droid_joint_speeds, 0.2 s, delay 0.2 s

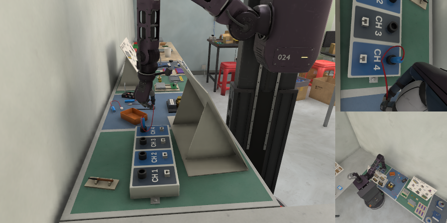R joints -11 127 -79 123 39 -5 89, 67 -470 112, -57 22 -79, 63 -50 -60, 0, tips 13 31 104, 14 45 106, 6 37 54, -9 34 49, -18 33 44. Torso joints 688. Base. Camera 890 -348 460, -91 -7 -41, -7 100 0

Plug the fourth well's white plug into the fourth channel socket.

[0.02, -0.03, 0.01, -0.27, -0.52, 0.83, -0.51, 1.00, 0.000, 0.000, 0.000, 0.000, 0.000, 0.000, 0.000, 0.000, 0.000, 0.000, 0.000, 0.000, 0.000, 0.000, 0.000, 0.000, 0.000, 0.000, 0.00]
